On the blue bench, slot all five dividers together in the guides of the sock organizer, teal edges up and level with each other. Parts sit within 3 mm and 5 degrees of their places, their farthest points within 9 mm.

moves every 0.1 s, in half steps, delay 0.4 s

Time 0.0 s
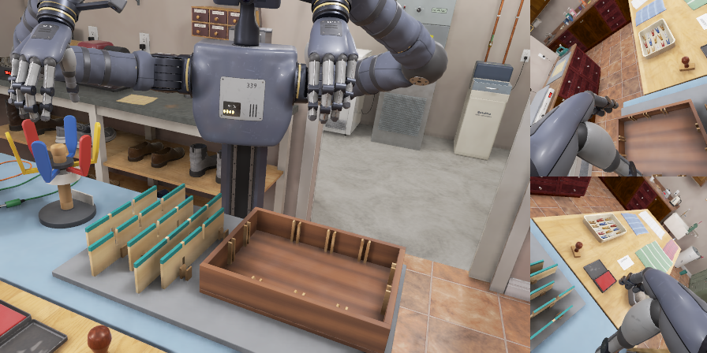C525 R414553423500600500496500400096t515488623i521606624m504606625r487607622l472604602e367548496 L524542414500600500504500600096t515512623i521394624m504394625r487393622l472396602e589531473

hold
B499500495
B498500481
R498500501 L498500501 B496500463
R493500504 B494500447
L492498502 B493500438
B493500434
L498498501 B493500437
B494500446
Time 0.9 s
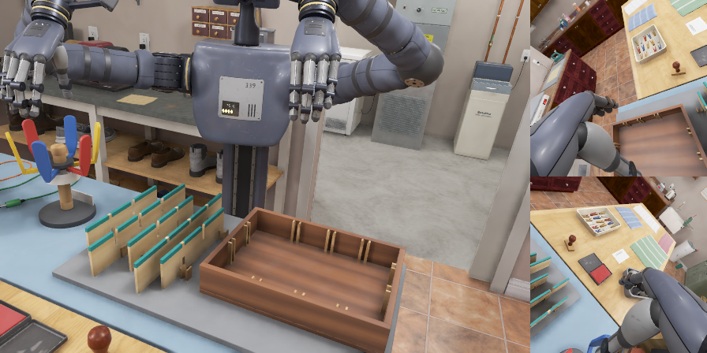C525 R399553435500600500484500401096t515488623i521606624m504606625r487607622l472604602e361548509 L507543413500600500516500599096t515512623i521394624m504394625r487393622l472396602e580531466

L504500500 B496500461
B498500479
R502500496
R506500494 L505502497
hold
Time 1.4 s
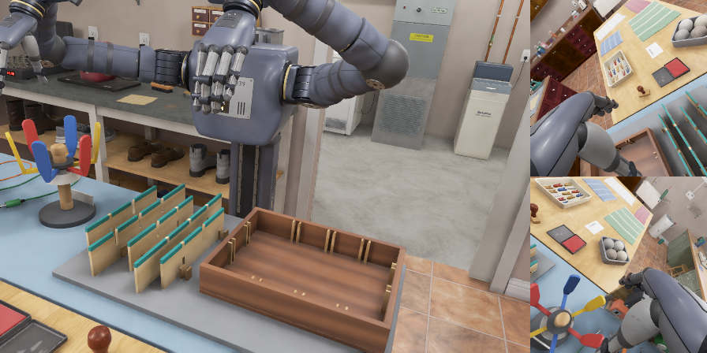C525 R377553458500600500466500406096t515488623i521606624m504606625r487607622l472604602e355548541 L480542416500600500534500594096t515512623i521394624m504394625r487393622l472396602e559531452

hold
hold
hold
hold
hold
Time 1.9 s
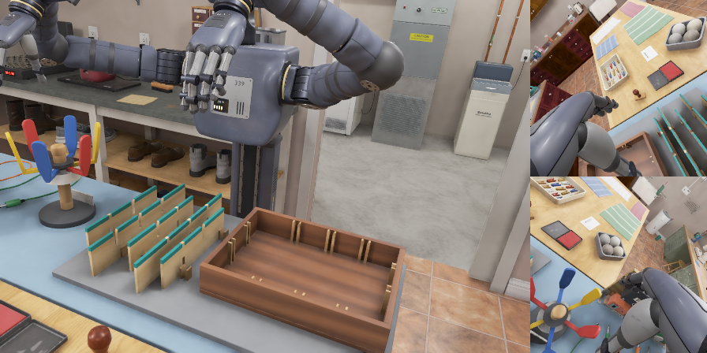C525 R377553458500600500465500406096t515488623i521606624m504606625r487607622l472604602e354548542 L479543415500600500535500594096t515512623i521394624m504394625r487393622l472396602e559531452

hold
Lr500502500
Li501500500m501500500r500520501l501508504
Li502500500r501552487l503537506
Li502500500m502500500r502562458l507561486
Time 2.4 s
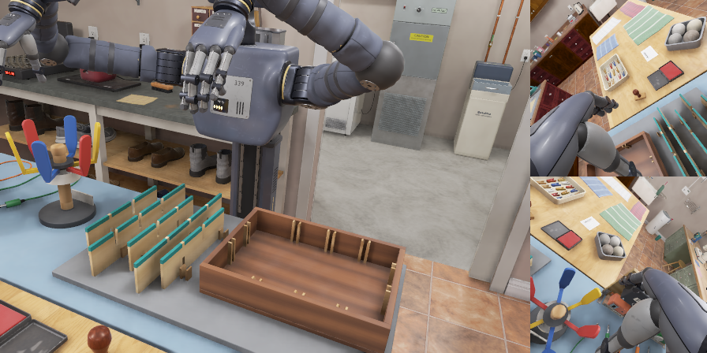C525 R377553458500600500465500406096t515488623i521606624m504606625r487607622l472604602e355548542 L479542416500600500535500594096t515512623i521394624m504394625r487393622l472396602e559531452

Lr502542447l506554460
Lr502515460l505527455
Lr501502486l501504473
Lr500500498l500500491
Lt500496501i501507501m500504500r500500497l500499495
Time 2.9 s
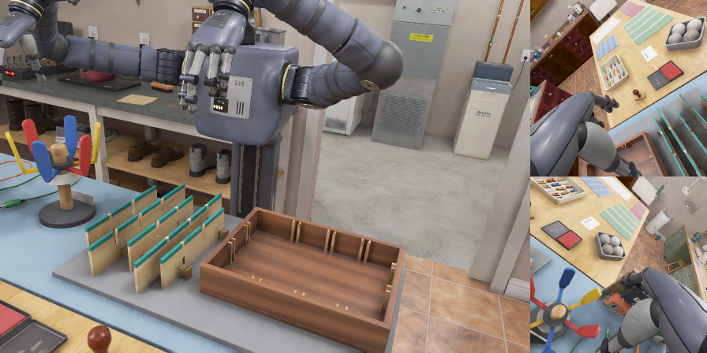C525 R377553458500600500465500406096t515488623i521606624m504606625r487607622l472604602e354548542 L479542416500600500535500594096t515512623i523394624m506394625r489460576l479461579e559531452

L497506502500506500500t500488501i501515501m500512500
L491512505500512500500t500489501i500514501m500512500
L484524509500522500500t500487500i500511500m500512500l500500499
L477534513500532500500t500488500i500511500m500512500
L470546517500544500500t500487500i500511500m500512500
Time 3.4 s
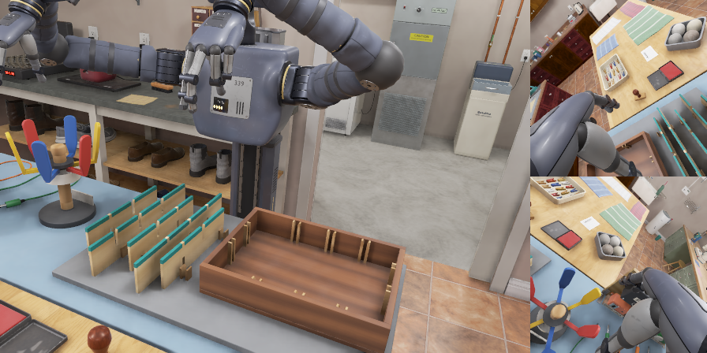C525 R377553458500600500465500406096t515488623i521606624m504606625r487607622l472604602e354548542 L479543416500600500536500593092t515507624i524402626m506399625r490460567l479461560e559531452

L464556518500552500500t500487500i500511500m500512500
L459562521501558502500t500489500i500512500m500512500
L457564522501560502500t500490500i500512500m500512500
L456566523500560500500t500491500i500513500m500512500e491544489
L456564523500560500500t500491500i500506500m500512500e485538490
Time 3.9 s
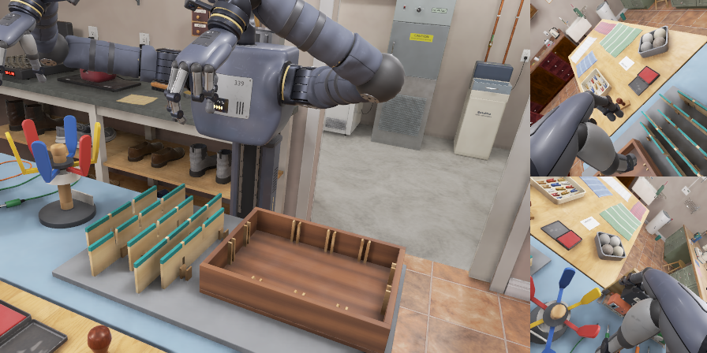C525 R377553459500600500465500406096t515488623i521606624m504606625r487607622l472604602e354548542 L471555420501600500569500573049t515486624i524423626m506420625r490460566l478461559e560539450

L457564522501560502500t500490500i500507500m500505500
L457564522501560502500t500491500m500505500
L457564522498560501500t500498499i500505499m500503499
L457566522498560501500t501492497i499506498m500508498r500499498l501500498
L460568523500558500500t500498499i500501499m500501499r500499500l501500500
